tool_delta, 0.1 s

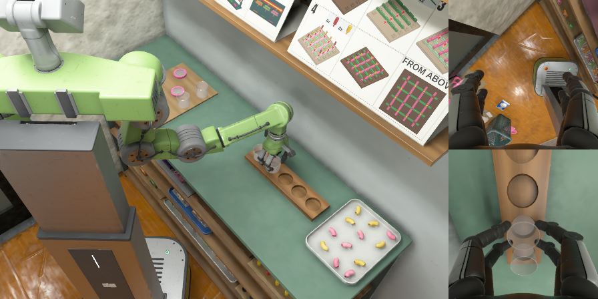R 165 1276 972, 0 100 0, -78 0 -63, 38, tips 19 -27 146, 18 27 146, -18 28 146, -18 -27 146. L -786 1266 1101, 0 100 0, 100 0 -3, 126, tips 18 74 147, 18 -74 147, -18 -74 147, -18 74 147. Base. Camera 1333, -1 78 63, 100 1 0

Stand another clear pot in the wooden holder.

R500500500500500500506t500497500i500503500m500503500r500497500 L500500500 B500500500
